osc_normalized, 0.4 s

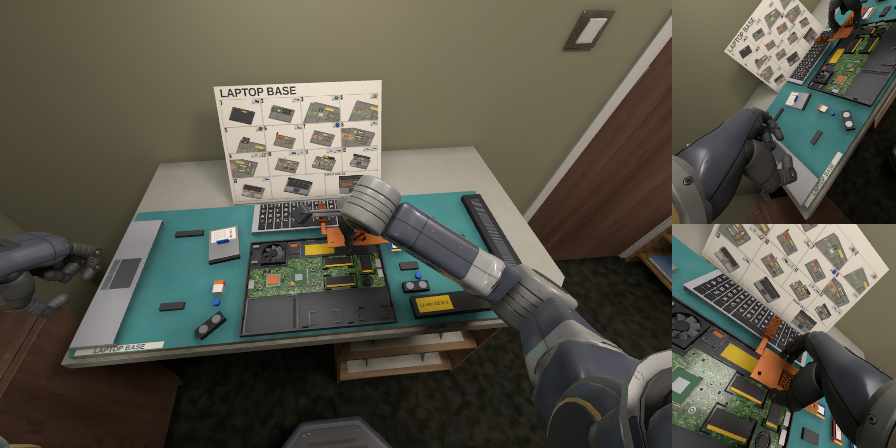R 503 -67 933, 0 0 -100, 100 0 0, 48, tips 15 16 124, 24 79 125, 6 79 125, -10 42 56, -22 42 51. L 349 357 1041, 0 0 -100, -91 42 0, 13, tips 18 -27 107, 18 -67 108, 6 -44 74, -10 -40 66, -21 -39 60. Base. Camera 110 -6 1431, 65 -6 -76, -9 -100 0

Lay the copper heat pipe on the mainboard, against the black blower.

[-0.223, 0.543, -0.002, 0.000, 0.000, 0.000, 0.31, 0.000, 0.000, 0.000, 0.000, 0.000, 0.000, 0.000, 0.000, 0.000, 0.000, 0.000, 0.000, 0.000, 0.000, 0.000, 0.000, 0.002, -0.001, 0.000, 0.000, 0.000, 0.73, 0.000, 0.000, 0.000, 0.000, 0.000, 0.000, 0.000, 0.000, 0.000, 0.000, 0.000, 0.000, 0.000, 0.000, 0.000, 0.000, 0.000, 0.000]
